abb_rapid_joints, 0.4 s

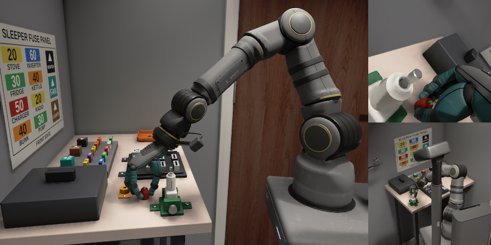R joints -131 -23 -113 122 137 -16 -160, 475 127 896, 0 0 -100, 89 46 0, 12, tips 13 25 104, 20 49 105, 5 51 105. Torso joints 495. Base. Camera 314 629 1188, 14 -96 -24, -99 -15 2
MoveAbsJ [-130.8,-23.2,-112.8,121.9,137.4,-15.7,-160.3], vmax, fine, tool0;
g_MoveTo 12.3;
Set_thumb [13.0,25.4,103.9];
Set_index [20.2,49.3,105.1];
Set_middle [5.5,51.2,105.3];
Set_torso [495.5];
Set_base [0.0,0.0,0.0];

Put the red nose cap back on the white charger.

MoveAbsJ [-122.1,-26.8,-101.8,120.2,135.5,-22.2,-161.2], vmax, fine, tool0;
g_MoveTo 0.0;
Set_thumb [14.0,31.4,102.9];
Set_index [19.2,46.3,104.1];
Set_middle [5.5,46.2,103.3];
